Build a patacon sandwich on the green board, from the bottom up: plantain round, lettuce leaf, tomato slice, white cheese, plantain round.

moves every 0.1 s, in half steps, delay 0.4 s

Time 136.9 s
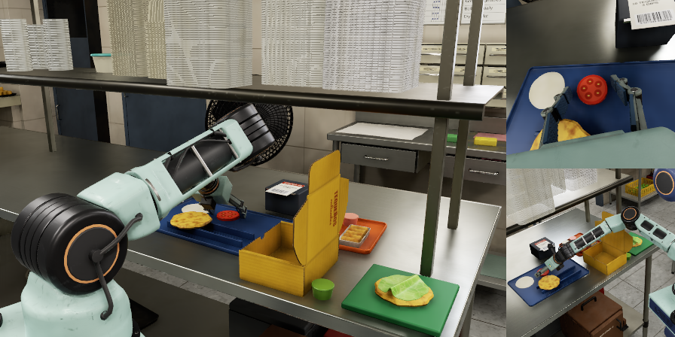C516 R478627574522568570595500470088e495545452

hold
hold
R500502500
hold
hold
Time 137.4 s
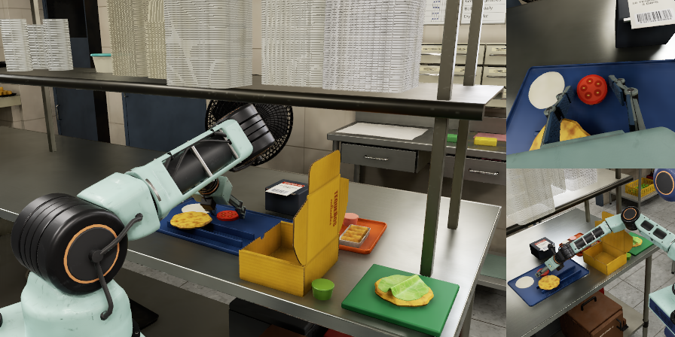C516 R478628574522568570595500470081e495545452

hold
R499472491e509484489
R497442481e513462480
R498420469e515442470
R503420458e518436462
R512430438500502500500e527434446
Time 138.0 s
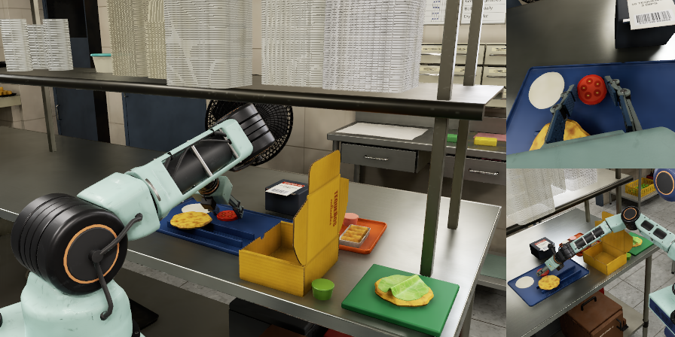C516 R478627574522568570595500470064e495545452

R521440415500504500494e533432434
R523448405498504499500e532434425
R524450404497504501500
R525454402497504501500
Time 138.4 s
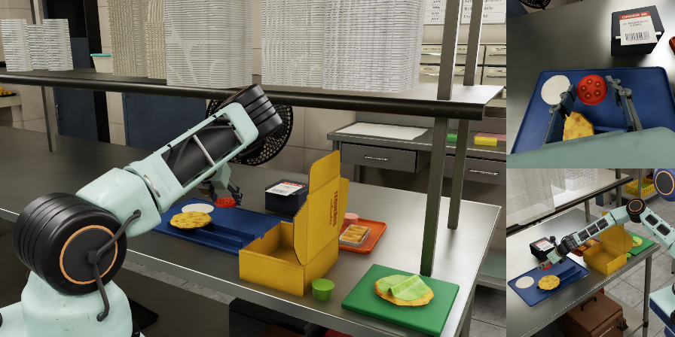C516 R478613567522568570595500470067e498534445

R526450400500504500500e515434410
R526450400500506500500e508438405
R524452404e497440405
R524452404497504501500e489440399
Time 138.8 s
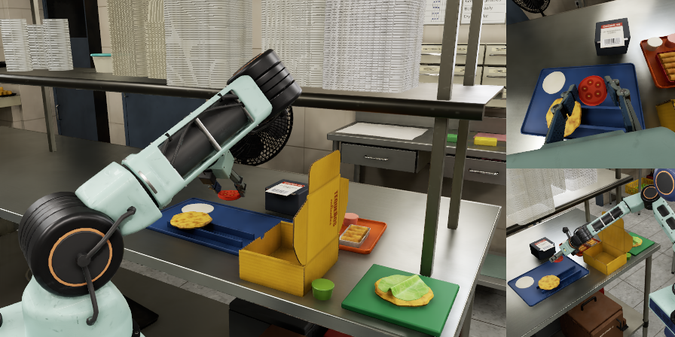C516 R482601548524568569595500468063e505519429

R525450402497506501500e480440394
R524448399498506499500e472444388
R521448400498506499500e466452385
R520450404497506501500e466464385
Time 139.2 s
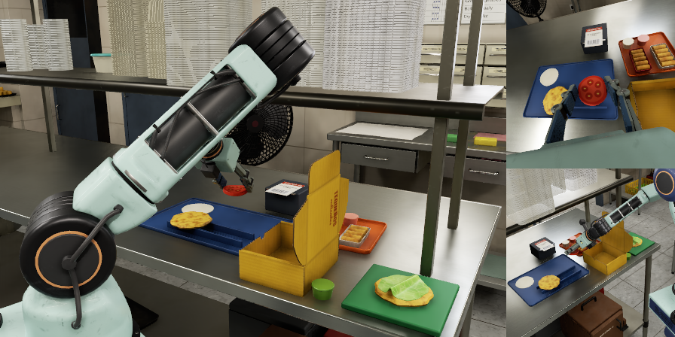C516 R488590526526568569594500465063e507505408

R520450404497506503500e473482382
R520448404497506501500e485504378
R522446403497508501500e496526377
R524448404496508500500e504540384
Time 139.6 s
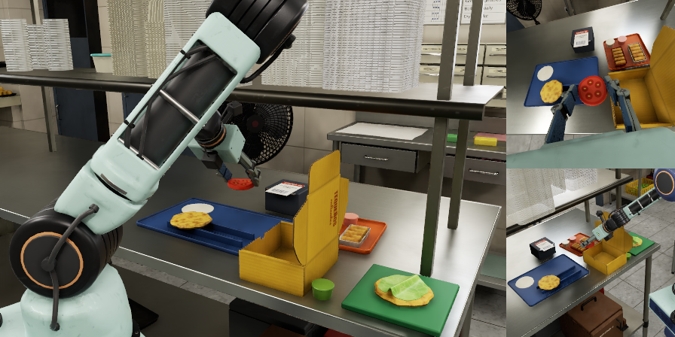C516 R492581507528568567592500461062e502494384

R527450403496508500500e503550386
R534452401497508501500e499558391
R542456403497510501500
R554466405499514502500
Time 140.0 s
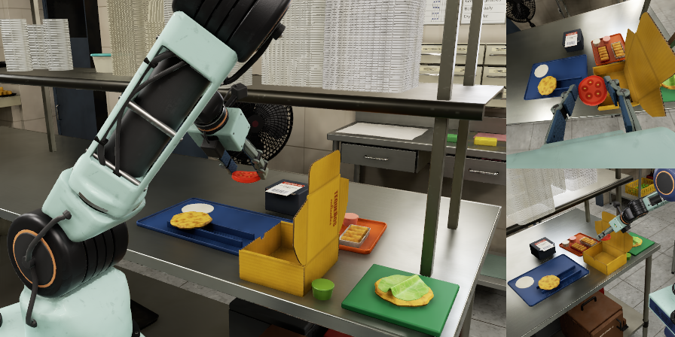C516 R496568484531570565590500457062e498494358

R564478412500516500500
R578494425500518500500
R592512437500520500500
R597534461501518498500
